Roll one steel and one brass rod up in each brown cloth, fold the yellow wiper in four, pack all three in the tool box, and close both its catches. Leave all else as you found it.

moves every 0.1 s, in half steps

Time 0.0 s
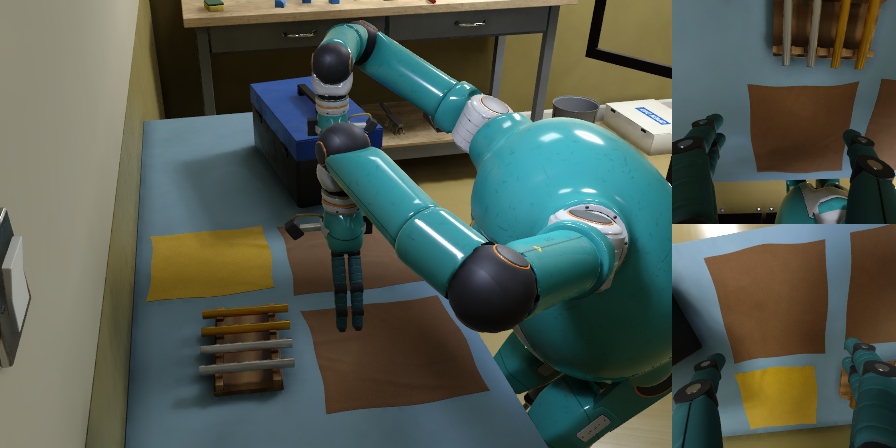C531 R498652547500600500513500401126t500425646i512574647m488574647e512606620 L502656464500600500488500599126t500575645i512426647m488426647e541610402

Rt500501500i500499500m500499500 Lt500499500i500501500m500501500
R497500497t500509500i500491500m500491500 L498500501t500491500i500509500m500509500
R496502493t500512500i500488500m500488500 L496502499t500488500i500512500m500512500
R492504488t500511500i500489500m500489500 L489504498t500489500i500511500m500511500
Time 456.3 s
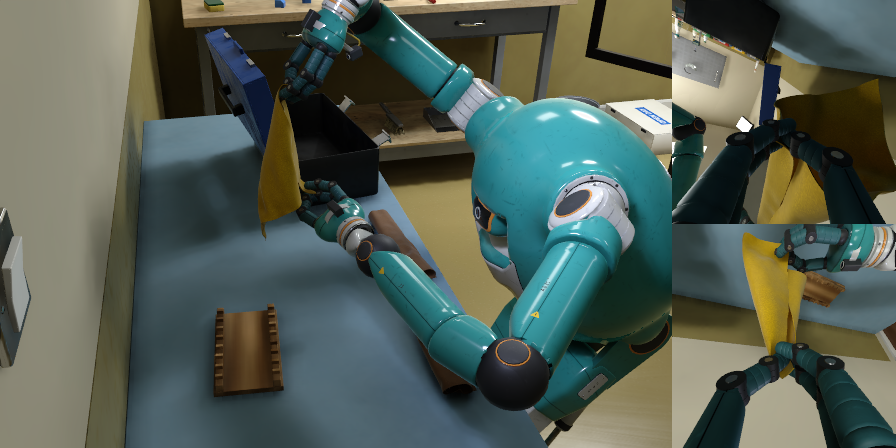C531 R481602532448579467554500416000t500498644i512499646m488503648e511589618 L487652534450498587419538454000t500504645i512505644m488494648e557657420

Li500511494
Li500511494
hold
hold
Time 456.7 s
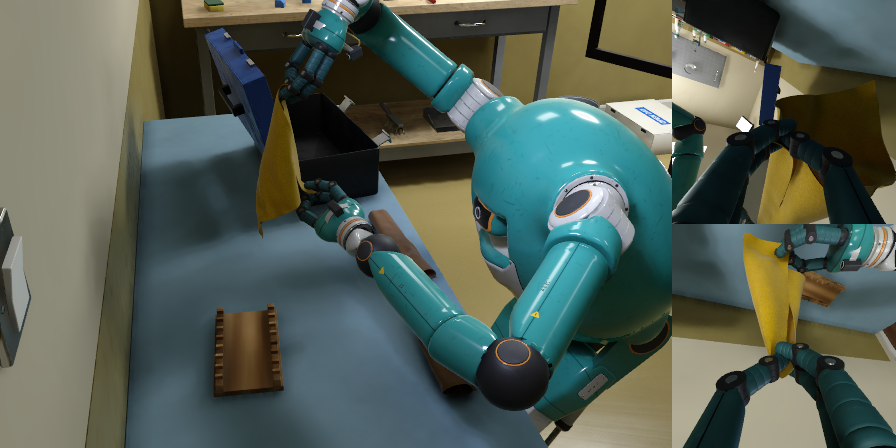C531 R481602532448579467554500416000t500498644i512499646m488503648e511589618 L487652534450498587419538454000t500503645i512505644m488494648e557657420

hold
hold
hold
hold
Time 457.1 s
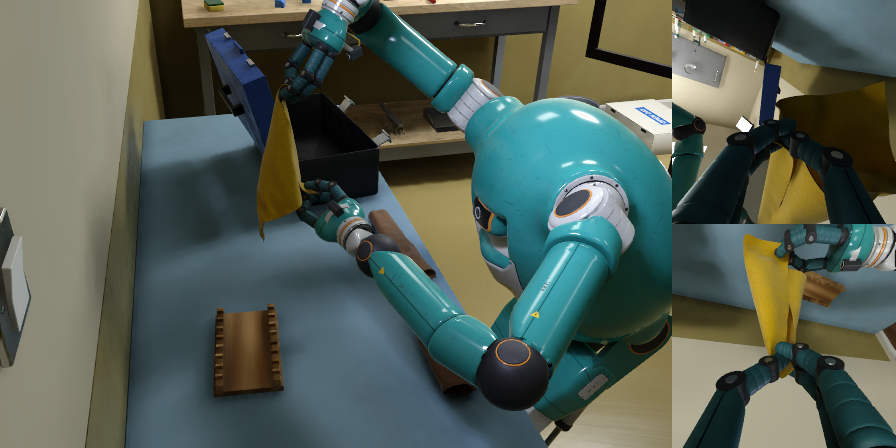C531 R481602532448579467554500416000t500498644i512499646m488503648e511589618 L487652534450498587419538454000t500503645i512505644m488494648e557657420

hold
hold
hold
hold
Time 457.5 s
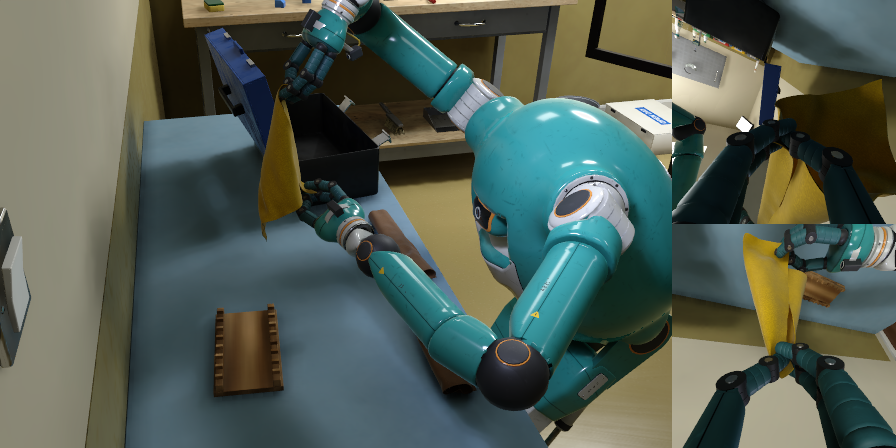C531 R481602532448579467554500416000t500498644i512499646m488503648e511589618 L487652534450498587419538454000t500503645i512505644m488494648e557657420

hold
hold
hold
hold
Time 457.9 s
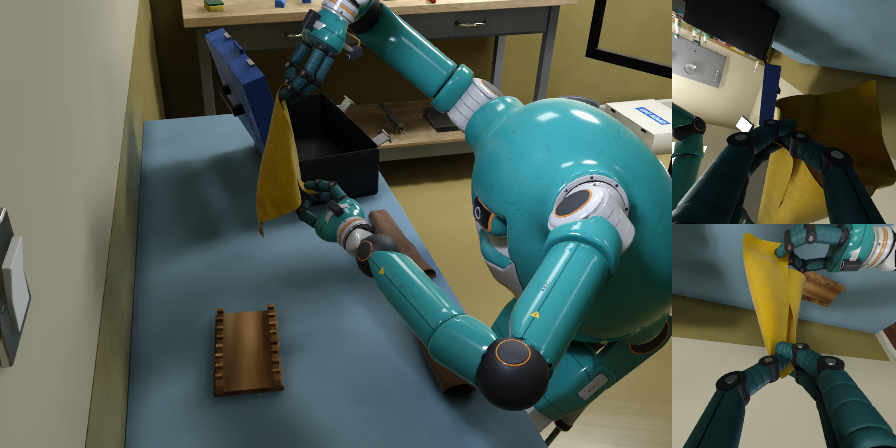C531 R481602532448579467554500416000t500498644i512499646m488503648e511589618 L487652534450498587419538454000t500503645i512505644m488494648e557657420

hold
hold
R497500503504490501500 L504496493494502501500
R494500507506482501500 L507492485487502501500
R494500511506478501500 L508490481483502502500
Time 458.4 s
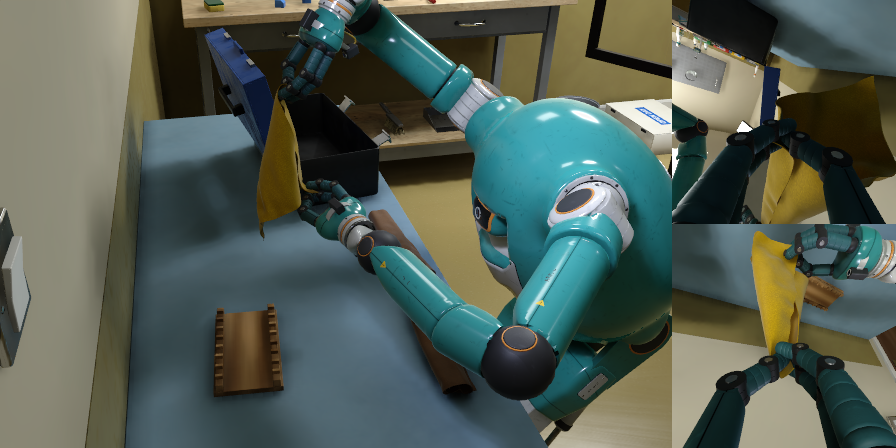C531 R480602533450579464561502421000t500498644i512499646m488503648e511590619 L488651532451503587419534453000t500503645i512505644m488494648e557651419

R494500511506478499500 L508492481483502502500
R494500511506478499500 L508492481483504502500
R494502509506478501500 L508492481484504500500
R494500509508478502500 L506490481484502500500
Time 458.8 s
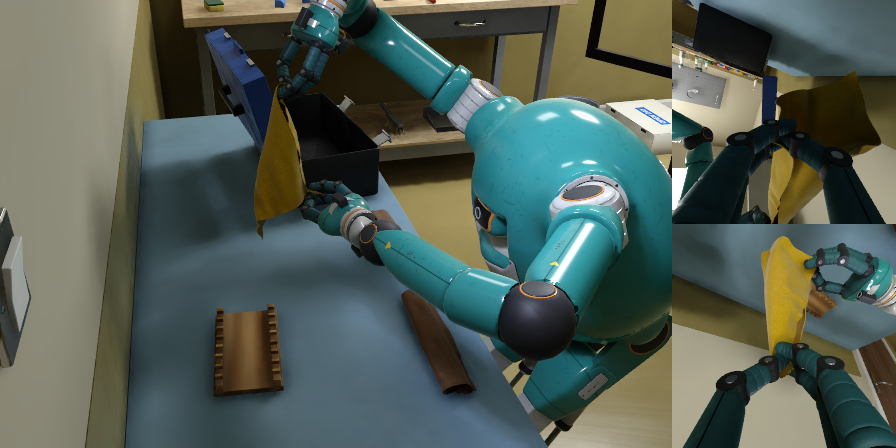C531 R479602535456581461572506431000t500498644i512499646m488503648e510592622 L490650528453512587417528452000t500503645i512505644m488494648e560632417

R494502509508480502500e500502510 L506488483485502503500
R496502509506480501500 L506488483485504503500
R494502511506478501500 L505488485484504500500
R494504511506478501500 L505488485484502500500
